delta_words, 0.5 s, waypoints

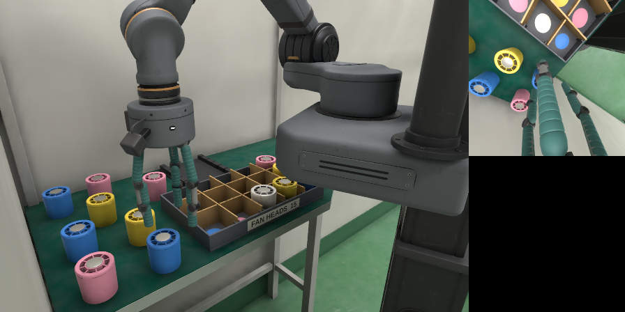R -113 291 481, 1 100 1, 88 -1 47, 72. Base. Camera 389, 0 36 93, 100 1 0

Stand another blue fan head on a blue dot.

R left 18 down 6 near 16 tipaway 0
